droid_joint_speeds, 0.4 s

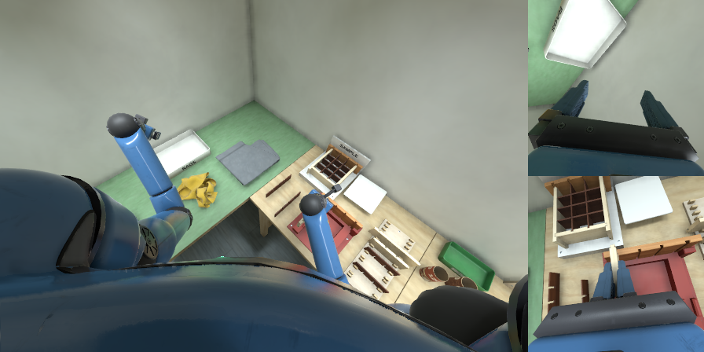R joints -24 -10 119 -34 -87 -124, 455 -187 146, 51 -39 -77, -61 -79 0, 11. L joints 40 23 114 0 -89 -48, 530 589 350, 57 48 -67, -5 83 55, 94. Torso joints 818. Base. Camera 97 13 861, 51 10 -85, 19 -98 0

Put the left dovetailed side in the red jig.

[0.00, -0.01, -0.07, 0.00, 0.07, 0.05, 1.00, 0.00, 0.00, 0.00, 0.00, 0.00, 0.00, 0.00, 0.000, 0.000, 0.000, 0.000]
